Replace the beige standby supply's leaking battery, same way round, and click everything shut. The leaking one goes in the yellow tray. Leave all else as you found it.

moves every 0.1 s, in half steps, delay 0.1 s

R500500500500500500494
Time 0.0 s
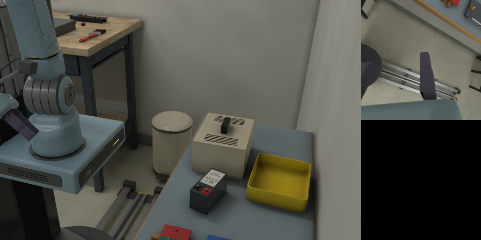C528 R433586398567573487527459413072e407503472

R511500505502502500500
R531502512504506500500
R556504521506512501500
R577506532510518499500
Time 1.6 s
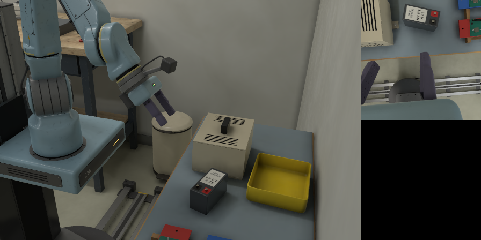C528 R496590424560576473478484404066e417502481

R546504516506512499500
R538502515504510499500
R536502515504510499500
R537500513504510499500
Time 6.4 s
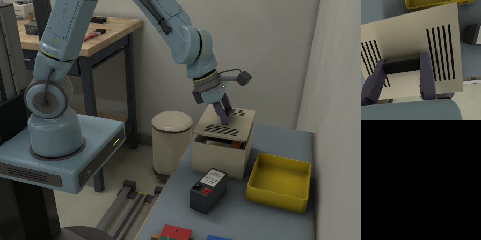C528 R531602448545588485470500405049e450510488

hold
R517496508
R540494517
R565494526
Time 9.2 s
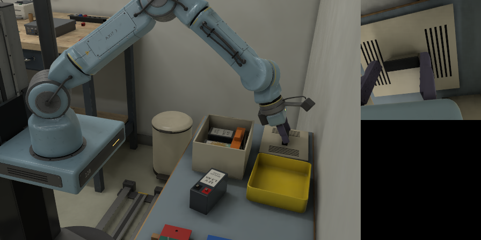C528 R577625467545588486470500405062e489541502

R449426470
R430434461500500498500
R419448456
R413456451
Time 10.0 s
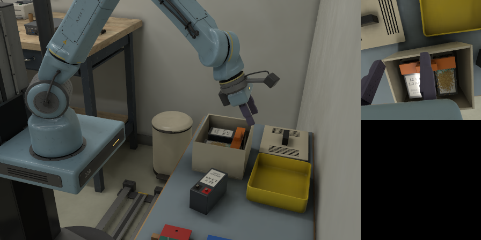C528 R545603449546587486470500405056e463517492

R466492482
R487498492
hold
hold
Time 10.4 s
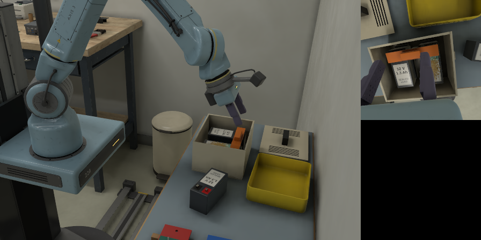C528 R539601446547587486470500404056e456513489

hold
R502514500
R502532502500500500492
R502546502
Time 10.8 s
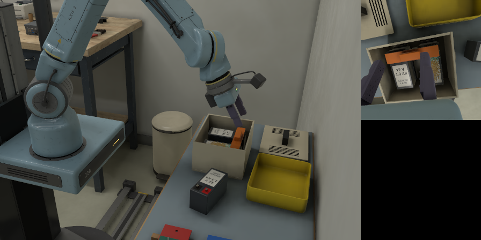C528 R539604446547587486470500405056e457514489

R501548504
R501540506e516510484
R503526508e509506489
Re504502497
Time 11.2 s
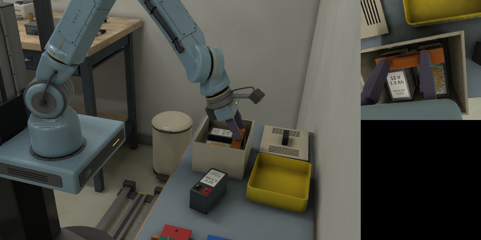C528 R540613447547587486470500405048e461516486

R500504502
hold
R500500500500502500460
R500500500500502500460
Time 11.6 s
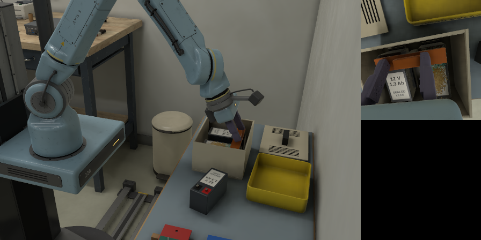C528 R540614447547587486470500405048e462516485

R500500500500500500460
R500500500500500500460
hold
hold
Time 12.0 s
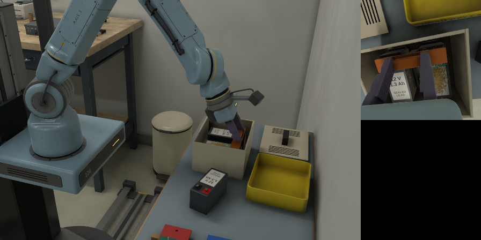C528 R540614447547587485469500405039e462516486

R500498500
R500490500
R500480500
R500468500
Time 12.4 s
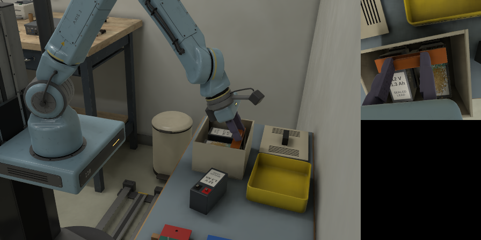C528 R540612447547587485469500405038e462516486

R502466500
R500466498
R498474500
R500488500
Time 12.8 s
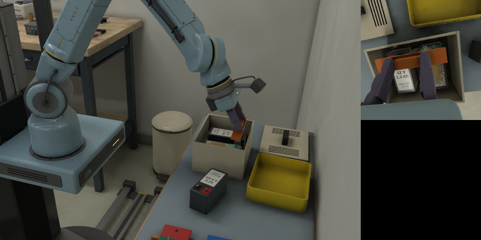C528 R540605447547587485469500405038e459514489

hold
hold
hold
R496498518
R493494539
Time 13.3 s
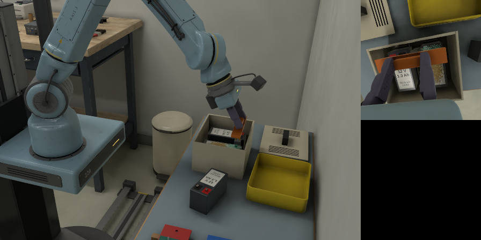C528 R540604447547587485469500405038e458514489

R490490565500498502500
R488488581
R484492593
R484496599
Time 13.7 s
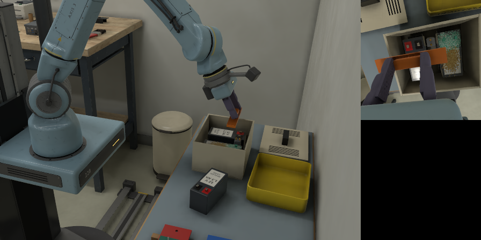C528 R538603460546588486470500405038e454512497

R484506599
R484516595
R485536587
R487558573e515520558
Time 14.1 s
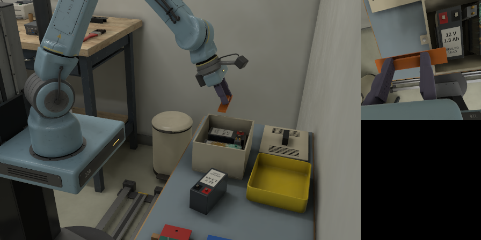C528 R534604481546588486470500405038e448511509

R492578545e537528543
R498586520e551530508
R500580502e553524480
R500562500
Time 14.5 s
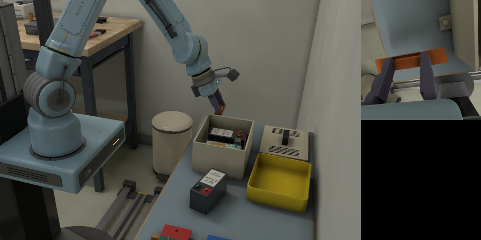C528 R532619492546588486470500405038e455517517

R500540500
R500522500
R498510502
hold
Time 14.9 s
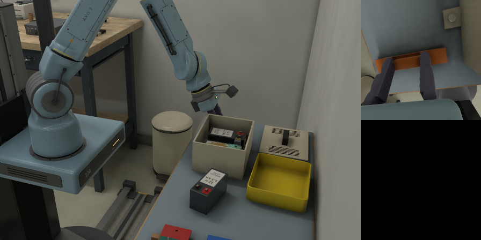C528 R532629492546588486470500405038e462519511

hold
hold
R500500500500500500513
hold
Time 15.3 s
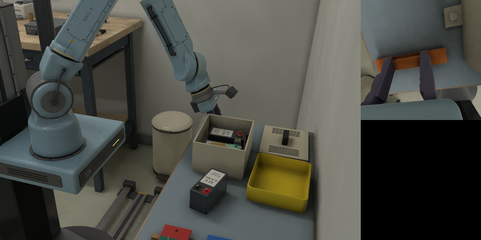C528 R532630492546588486470500405038e462519510

hold
hold
R500498498
R500486496
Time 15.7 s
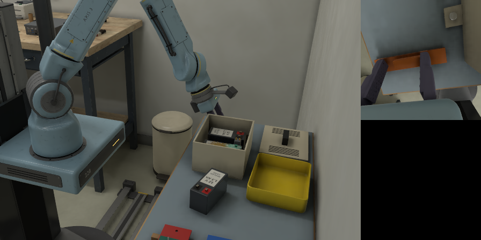C528 R532630492546588486470500405052e462519510

R499470494
R499448492500500502500
R498430484
R498422471502500502500
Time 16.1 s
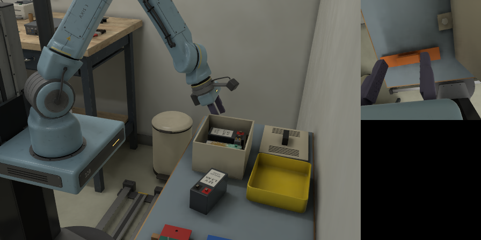C528 R532621490545588486470500405052e457518515

R496424451501500504500
R496440431501500506500
R496458421501500506500
R495476409503500508500
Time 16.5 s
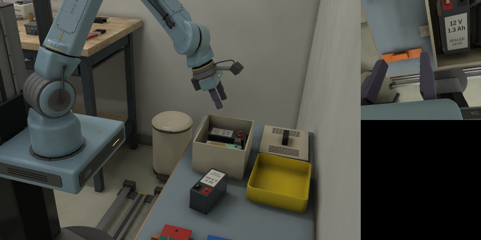C528 R531606478543590487471500404052e450514515

R492490406503500508500
R494502404501500508500
R494508406501500508496
R493514410503502508500
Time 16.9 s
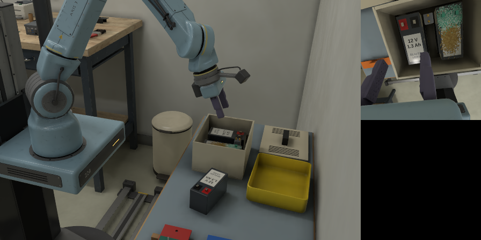C528 R530605458537592489471500404052e454514505

R494514419503502506500
R496512437501500504500
R497508457
R499502480
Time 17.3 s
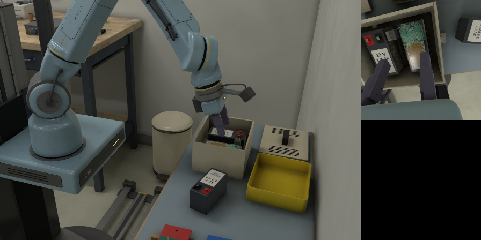C528 R529607442533594490470500405048e462516496

R499502494
hold
hold
R500516500
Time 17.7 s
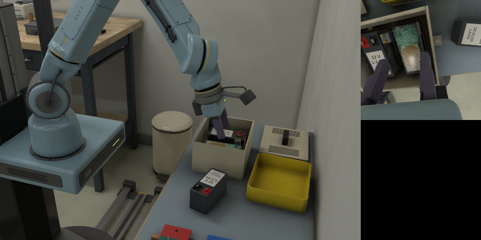C528 R529608440533594490470500405048e463517494

R500534502
R500550500502500502500
R500556502e525514481
R500548502500500500500
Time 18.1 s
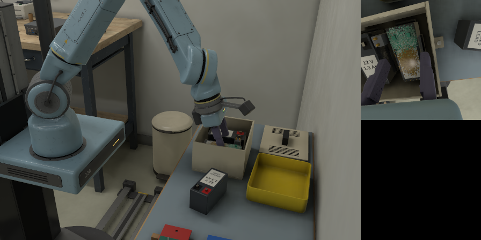C528 R528616440532594490470500405048e466519493

R500530504
R500514504
hold
hold
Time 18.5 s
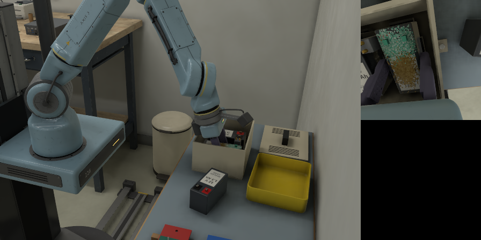C528 R528622441532594490470500405048e469521490

R500500502500500500460
R500500500500500500460
R500500500500500500460
R500500500500500500460
R500500500500500500490
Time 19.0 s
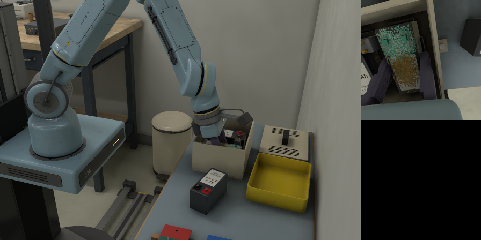C528 R528622441532594490470500405043e469521490

R500500500500500500490
R500498500500500500490
R502486500
R502468500
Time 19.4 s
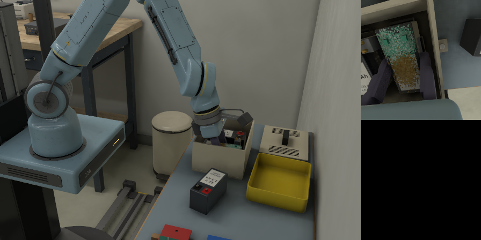C528 R528622441532594490470500405042e469521490

R500444500
R500428500
R500420498
R500424500
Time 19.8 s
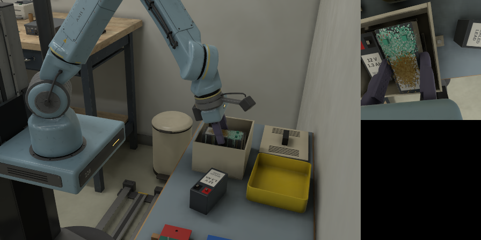C528 R529610441532594490470500405042e465518493

R498442500
R500462500
R500480500
hold
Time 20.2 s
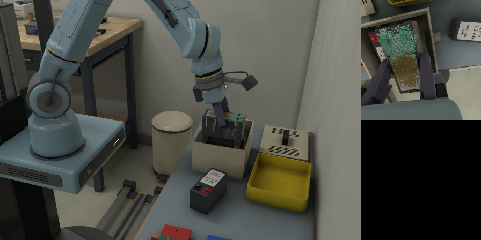C528 R528599441532594490470500405042e459515495

hold
hold
R511496491502506500500
R527494481502512500500
R542494469502520500500
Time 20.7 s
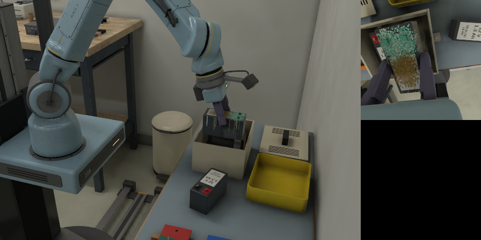C528 R529599440532594490468500405042e460515495

R553492460502528500500
R564494456500532502500
R568498454500534502500
R566504452500534500500
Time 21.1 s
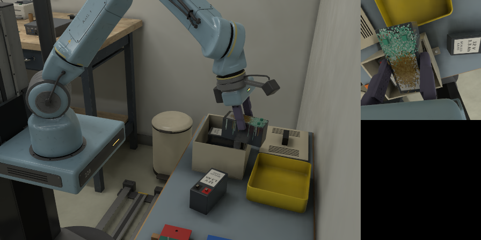C528 R541598432528595485451501413042e473524495

R564514452498534498500
R558532459498530498500
R546546467498524498500
R527546479500514498500
